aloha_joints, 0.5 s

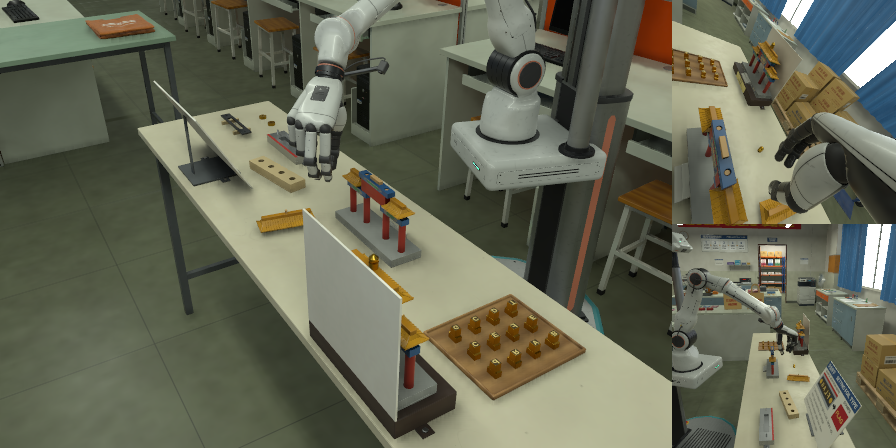R joints -13 16 107 34 45 -90, 601 241 169, 1 2 -100, 51 86 2, 33, tips 22 39 177, 34 94 178, 9 94 178, -14 57 94, -31 56 85. Torso joints 476. Base. Camera 788 1483 781, -14 -84 -52, -98 18 -2
[-0.222, 0.274, 1.866, 0.602, 0.783, -1.576, 0.25, 0.022, 0.039, 0.177, 0.034, 0.094, 0.178, 0.009, 0.094, 0.178, -0.014, 0.057, 0.094, -0.031, 0.056, 0.085, 0.476, 0.000, 0.000, 0.000]

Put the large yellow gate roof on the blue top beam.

[-0.116, 0.551, 1.553, 0.508, 1.159, -2.054, 0.25, 0.022, 0.039, 0.177, 0.034, 0.094, 0.178, 0.009, 0.094, 0.178, -0.014, 0.057, 0.093, -0.030, 0.056, 0.085, 0.476, 0.000, 0.000, 0.000]
